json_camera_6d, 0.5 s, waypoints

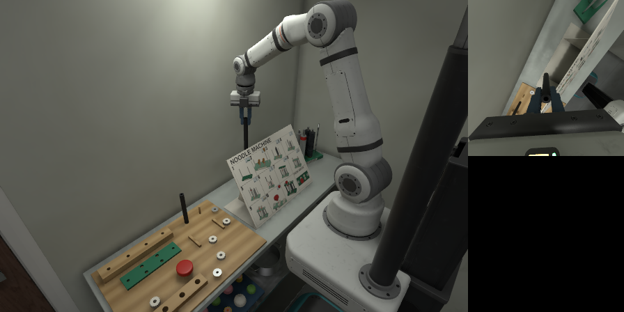R 48 -141 1087, 3 85 53, 98 7 -18, 17. Base. Camera 810, -4 -85 -53
{"arm": {"position": [0.048, -0.141, 1.087], "rotation": [0.186, -0.526, 0.830, 0.982, 0.070, -0.176], "gripper": 0.017}, "base": [0.000, 0.000, 0.000]}

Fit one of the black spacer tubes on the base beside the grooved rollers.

{"arm": {"position": [0.177, -0.260, 1.135], "rotation": [0.194, -0.529, 0.826, 0.980, 0.068, -0.187], "gripper": 0.000}, "base": [0.000, 0.000, 0.000]}
